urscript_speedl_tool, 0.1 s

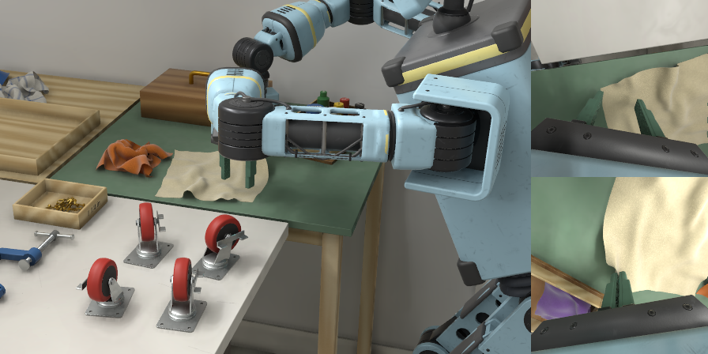R -23 833 1880, 0 100 -1, -94 0 -33, 2. L -54 839 1703, -1 100 0, -79 -1 61, 56. Base. Camera 1748, 0 44 90, 100 -1 0

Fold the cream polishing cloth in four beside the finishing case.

speedl(in_tool([0.000, 0.000, 0.000, 0.00, 0.00, 0.00]), a=5) # right
rq_move(254) # right
speedl(in_tool([-0.012, 0.010, 0.098, 0.00, 0.00, 0.00]), a=5) # left
rq_move(125) # left
set_base([0.000, 0.000, 0.00])
